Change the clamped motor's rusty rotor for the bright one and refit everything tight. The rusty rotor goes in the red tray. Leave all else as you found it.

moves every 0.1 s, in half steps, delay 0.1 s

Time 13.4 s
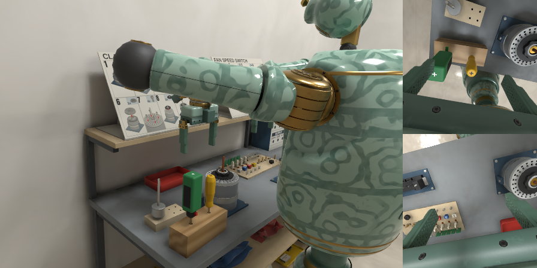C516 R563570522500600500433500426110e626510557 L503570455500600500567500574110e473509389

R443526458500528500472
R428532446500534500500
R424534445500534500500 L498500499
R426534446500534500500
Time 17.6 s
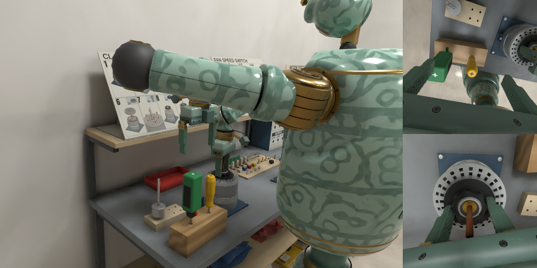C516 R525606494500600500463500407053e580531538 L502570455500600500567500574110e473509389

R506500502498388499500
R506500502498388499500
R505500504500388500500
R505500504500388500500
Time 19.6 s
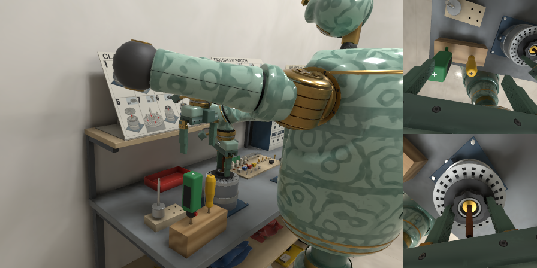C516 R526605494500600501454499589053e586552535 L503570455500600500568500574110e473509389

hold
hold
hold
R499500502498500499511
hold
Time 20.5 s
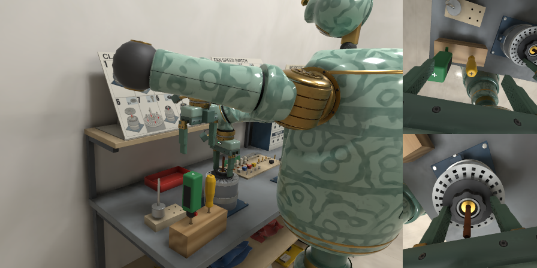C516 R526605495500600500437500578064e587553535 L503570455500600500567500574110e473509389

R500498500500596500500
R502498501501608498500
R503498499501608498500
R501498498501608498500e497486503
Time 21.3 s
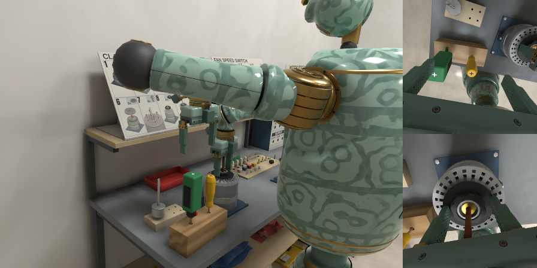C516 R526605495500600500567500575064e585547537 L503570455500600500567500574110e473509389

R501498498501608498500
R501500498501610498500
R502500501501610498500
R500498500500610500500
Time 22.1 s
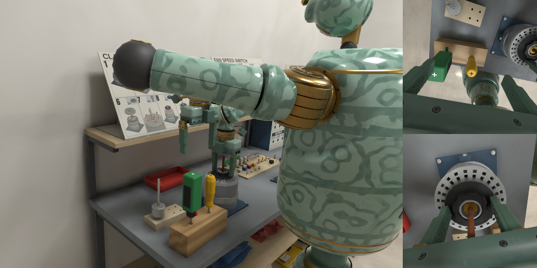C516 R526605495500600500573500432064e583538538 L503570455500600500567500574110e473509389

R500498500500610500500
R503498499500610500500
R502498501500610500500
R500500500500610500500
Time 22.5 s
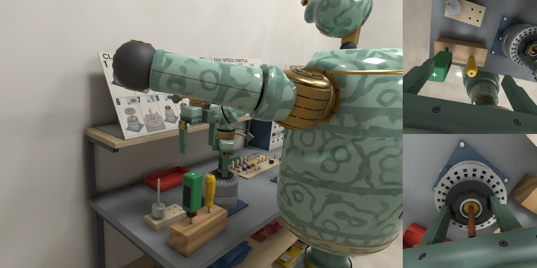C516 R526605495500600500501500400064e581534538 L503570455500600500567500574110e473509389

R500500500499608497500
R500498500499608497500
R501498498500608500500
R501498498500610500500
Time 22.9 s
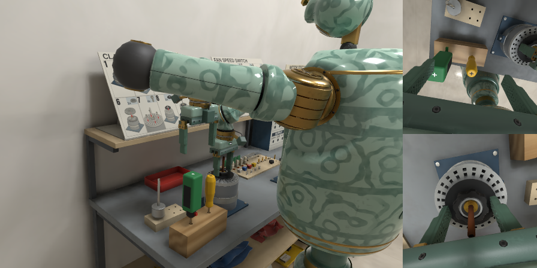C516 R526605495500600500429500429064e580529538 L503570455500600500567500574110e473509389

R501498498500586500500e498488499
R500500500500544500500
R502500501
hold
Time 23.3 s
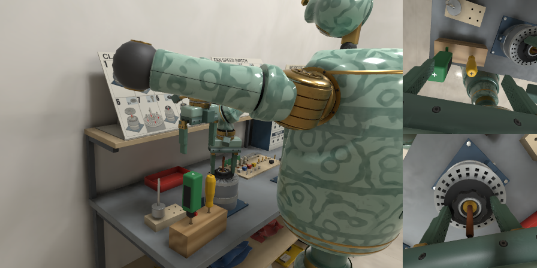C516 R526605495500600500402500481064e579526537 L503570455500600500567500574110e473509389

hold
hold
R500500500500500500460
R500500500500500500460
R501498498500500500460
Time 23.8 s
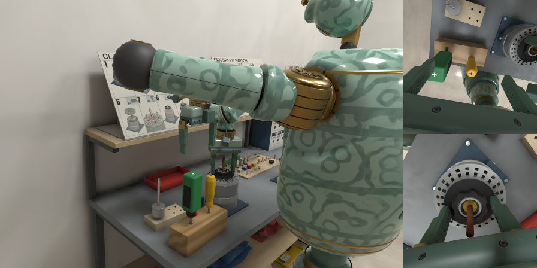C516 R526605495500600500402500481064e579526537 L503570455500600500567500574110e473509389

R503498499500498500490
R503498499500492500490
R503498499500456500490
R503498499500416500500
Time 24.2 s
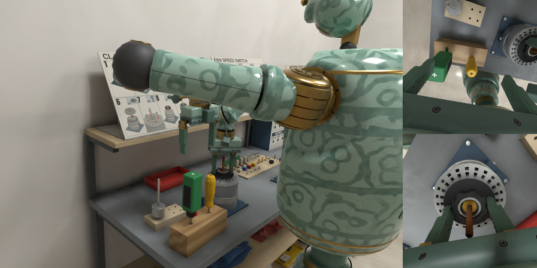C516 R525605495500600500402500479054e579526537 L503570455500600500567500574110e473509389

R503498499500394500500
R504498499500390500500
R504498499499388502500
R504498499499390502500
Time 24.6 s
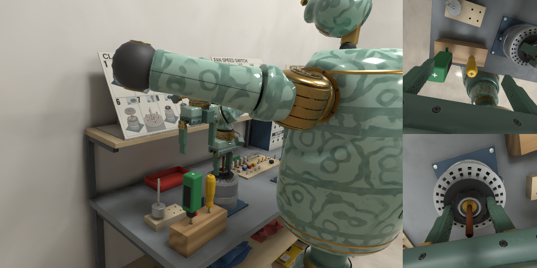C516 R525605495500600500438500422054e580530538 L502570455500600500567500574110e473509389

R506498500499388502500
R506498502498390499500
R506498502498388499500
R507498505498390499500
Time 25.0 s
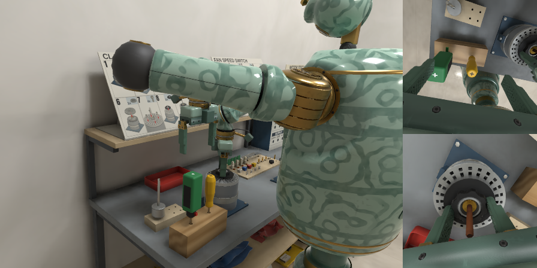C516 R525605494500600500513500401054e581534538 L502570455500600500567500574110e473509389

R507498505498390499500
R506498506500388500500
R506498506500390500500
R504498506500390500500
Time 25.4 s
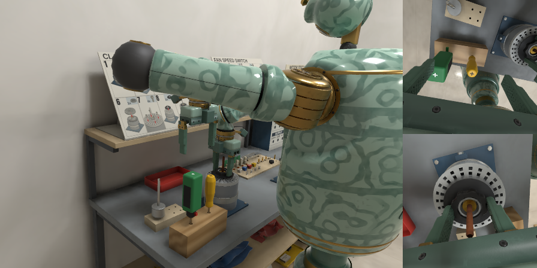C516 R525605494499600499580500440054e583539538 L502570455500600500567500574110e473509389

R504498508502388501500
R504498508502390501500e508524496
R504498508502390501500
R501498509501388503500
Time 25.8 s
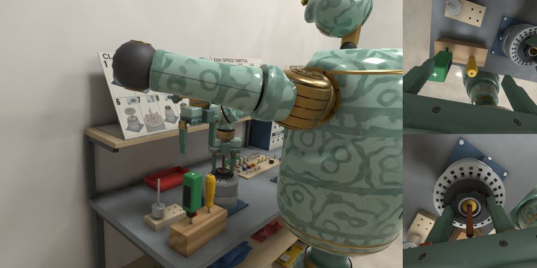C516 R526605494500600499599500515054e584543537 L503570455500600500567500574110e473509389

R501498509501388503500
R499500508501390503500
R500500506499390504500
R500500506499390504500
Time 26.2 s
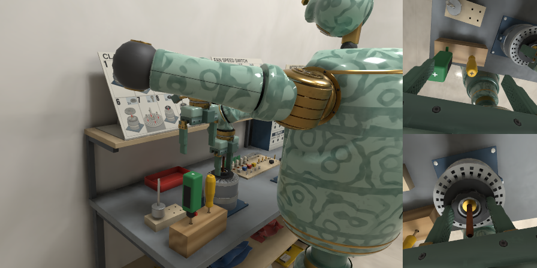C516 R526605494501600500558499582054e584547536 L503570455500600500568500574110e473509389

R498500506497388503500
R499498504497390503500
R499498504497390503500e508526495
R499498504497396501500
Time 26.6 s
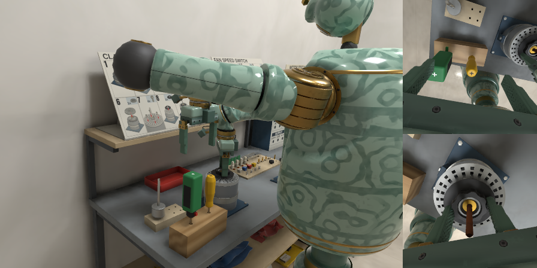C516 R526605494500600501481499598054e586550535 L503570455500600500568500574110e473509389

R499500502498434499500
R499500502498474499500
hold
hold
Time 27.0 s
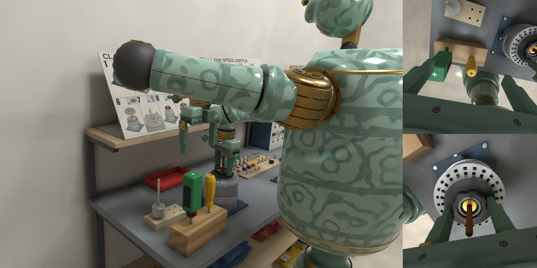C516 R526605495500600501437499578054e586553534 L503570455500600500568500574110e473509389

R499500502498500499510
hold
hold
R501498498
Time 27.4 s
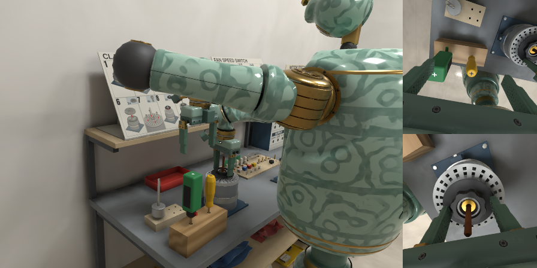C516 R526605495500600500437500577064e587553534 L503570455500600500567500574110e473509389

R501498498500508500500
R501498498500544500500
R500500500500584500500
R500498500500606500500
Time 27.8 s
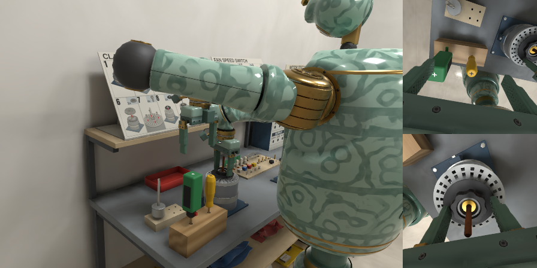C516 R526605495500600500447500585064e586553535 L503570455500600500567500574110e473509389

R502500501501610498500
R502498501501610498500
R501498498501608498500e497486503
R501498498501608498500
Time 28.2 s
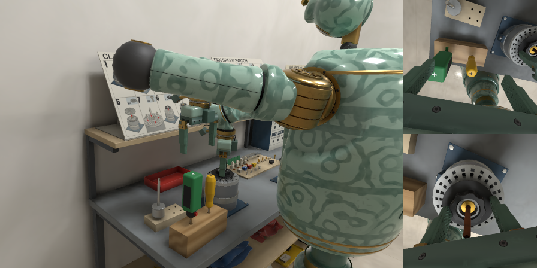C516 R526605495500600500523500597064e585548536 L503570455500600500567500574110e473509389

R501500498501608498500
R500500500502610501500
R500498500502610501500
R502498501501610498500
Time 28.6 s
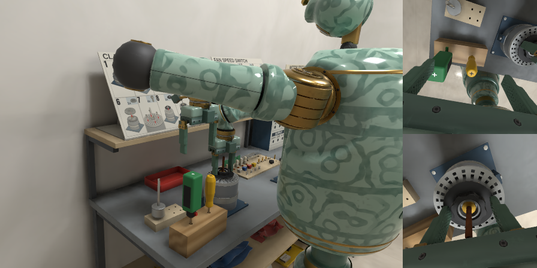C516 R526605495500600500585500552064e584545537 L503570455500600500567500574110e473509389

R500498500499608497500
R501500498501610498500
R501498498501608498500
R500498500500610500500
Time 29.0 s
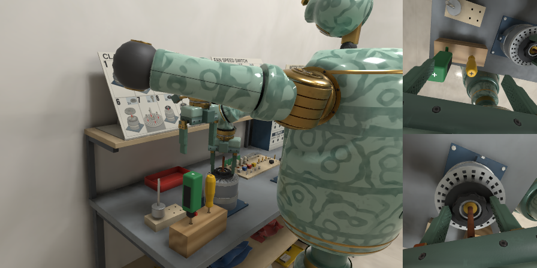C516 R526605495500600500597500475064e583540538 L503570455500600500567500574110e473509389

R502498501500610500500e496488501
R502498501501608498500
R501500498501608498500
R501500498500610500500
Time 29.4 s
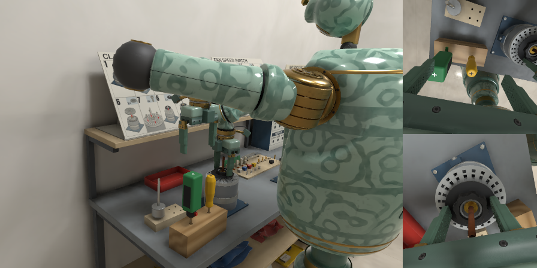C516 R526605495500600500549500413064e582537538 L503570455500600500567500574110e473509389

R500498500500610500500
R502498501501610498500
R500498500501608498500
R500500500500608500500
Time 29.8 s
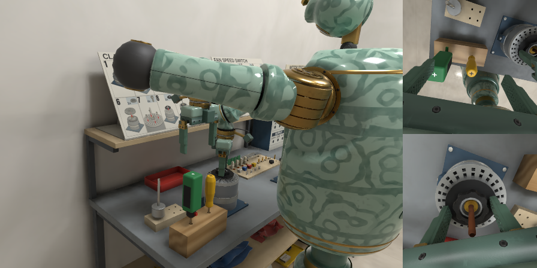C516 R526605495500600500472500404064e581532538 L503570455500600500567500574110e473509389

R500500500500608500500
R501498498500610500500
R501498498501602498500
R503498499500566500500
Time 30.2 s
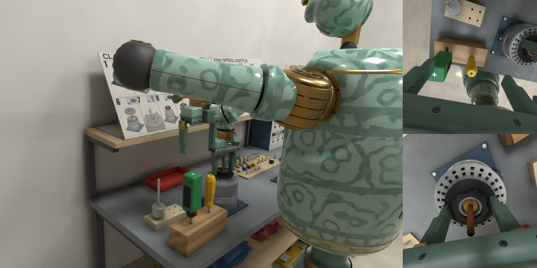C516 R526605495500600500412500453064e580527537 L503570455500600500567500574110e473509389

R500498500500526500500
hold
hold
R502500501500498500460
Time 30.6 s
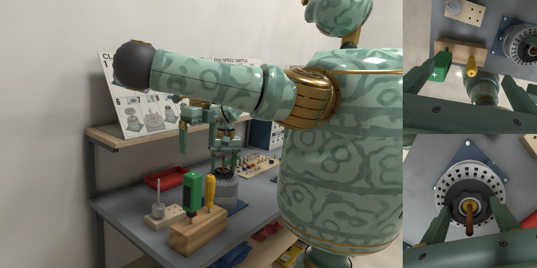C516 R526604495500600500402500481064e579524537 L503570455500600500567500574110e473509389

R502500501500500500460
R502500501500500500460
R502500501500500500490
R502500501500492500490
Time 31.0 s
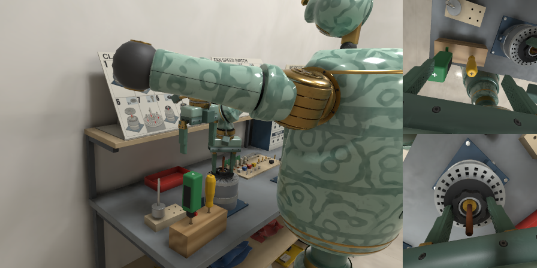C516 R526605495500600500402500481054e579524537 L503570455500600500567500574110e473509389

R502500501500456500490
R503500499499416502500
R503498499499394502500
R503498499499390502500
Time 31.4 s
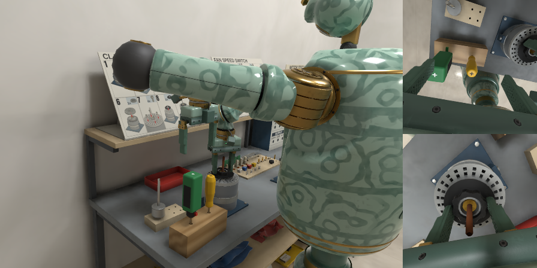C516 R525604495500600500412500452054e579526537 L503570455500600500567500574110e473509389

R504498501497388501500
R504500501497390501500e511534504
R504500501497390501500
R506500502497390501500
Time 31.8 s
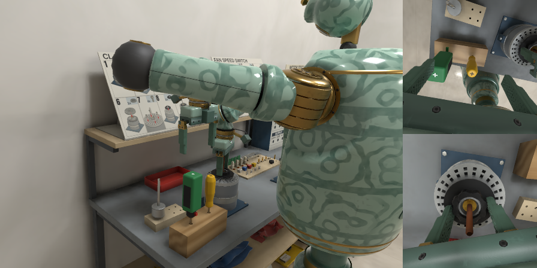C516 R525604494500600501473501404054e581532538 L502570455500600500567500574110e473509389

R506500502497390501500
R505500504498390499500
R505500504498390499500
R505500504498388499500
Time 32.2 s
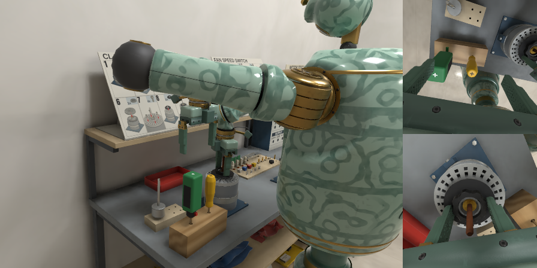C516 R525604494499600500550501414054e582536538 L502570455500600500567500574110e473509389

R504500506500390500500
R504500506501390498500
R504500506500390500500
R504500508500388500500
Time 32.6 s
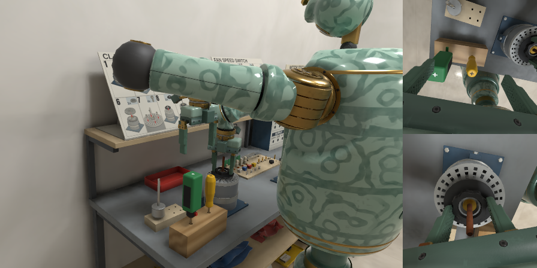C516 R525604494500600500597500476054e583540538 L503570455500600500567500574110e473509389

R502500507502390501500
R502500507502392501500
R502500507501390503500e508526496
R500500506501390503500
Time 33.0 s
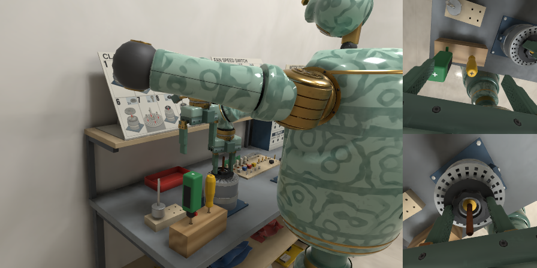C516 R526604494501600500585500553054e584544537 L503570455500600500567500574110e473509389

R500500506499390502500
R500500506499390502500
R500500506499390504500
R499500504497390503500
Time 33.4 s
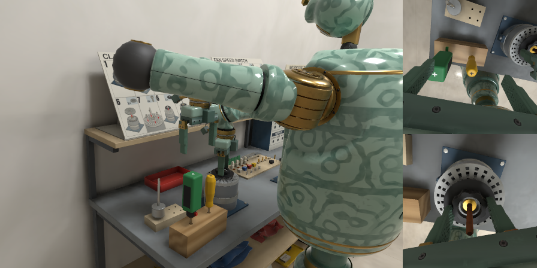C516 R526604494501600501521499598054e585548536 L503570455500600500568500574110e473509389

R499500504497388501500
R499500504497398501500
R499500502497434501500
hold
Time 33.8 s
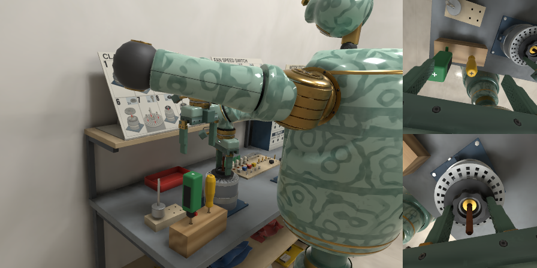C516 R526604494500600501446499584054e586552535 L503570455500600500568500574110e473509389

R499500502498496499500
hold
R499500502498500499510
hold
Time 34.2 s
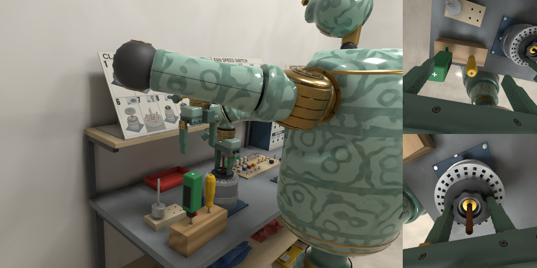C516 R526604494500600501437499578054e586552535 L503570455500600500567500574110e473509389

hold
hold
R501498498500506500500e501506496
R501498498500544500500
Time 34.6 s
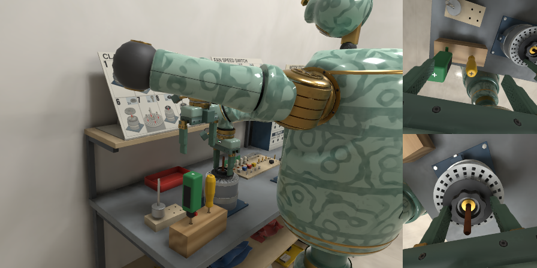C516 R526604495500600500437500578064e586553535 L503570455500600500567500574110e473509389

R501500498501584498500
R502500501501604498500
R500498500500610500500
R501498498500610500500
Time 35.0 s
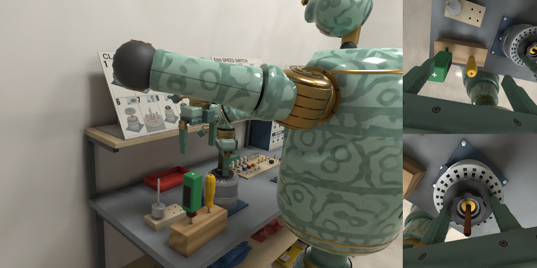C516 R526604495500600500492500600064e586551535 L503570455500600500567500574110e473509389

R503498499501610498500
R502498501501610498500
R500500500501608498500
R500500500501608498500e495486502
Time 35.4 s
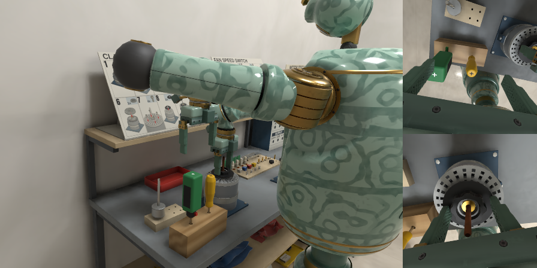C516 R526604495500600500567500575064e585546537 L503570455500600500567500574110e473509389

R501498498501610498500
R500498500500610500500
R500498500500608500500
R502500501501608498500
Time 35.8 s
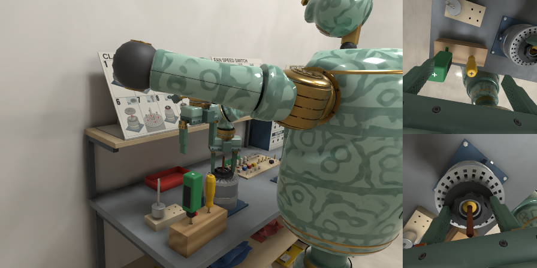C516 R526604495500600500600500504064e584542538 L503570455500600500568500574110e473509389

R501500498501608498500
R500498500501610498500
R500498500501610498500
R500498500501610498500
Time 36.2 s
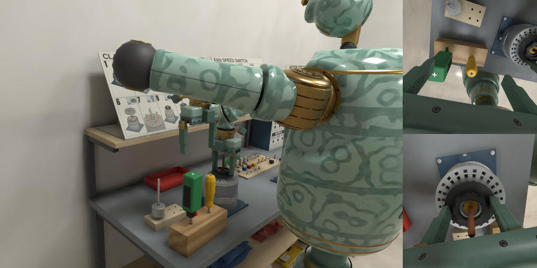C516 R526604495500600500573500431064e583538538 L503570455500600500567500574110e473509389

R503500499500610500500e496486501
R503498499500608500500
R500498500500610500500
R500498500501610498500
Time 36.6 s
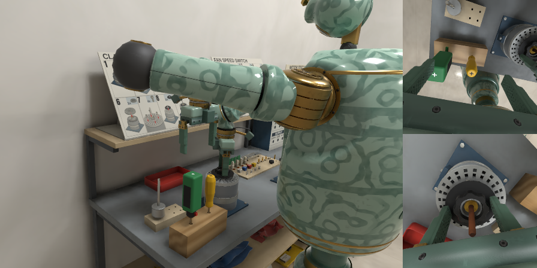C516 R526604495500600500502500400064e582534538 L503570455500600500567500574110e473509389

R501500498501610498500
R500498500500608500500
R500498500500610500500
R503498499500610500500
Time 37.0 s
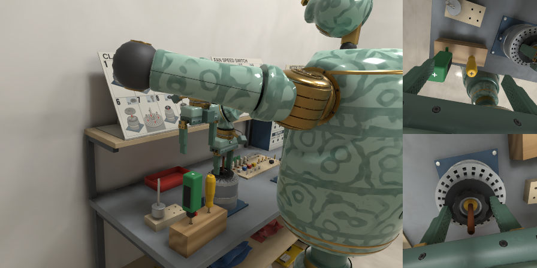C516 R526604495500600500429500429064e580528538 L503570455500600500567500574110e473509389

R501500498500602500500
R500500500498564499500
hold
hold
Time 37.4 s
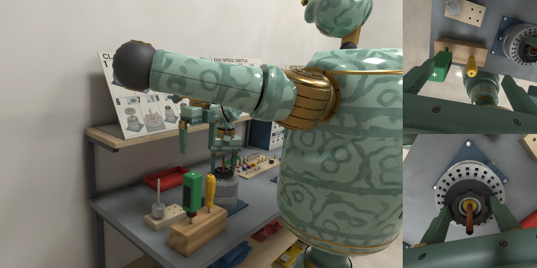C516 R526604495500600500402500481064e579524537 L503570455500600500567500574110e473509389

R503498499500500500500
hold
hold
R500500500500500500460
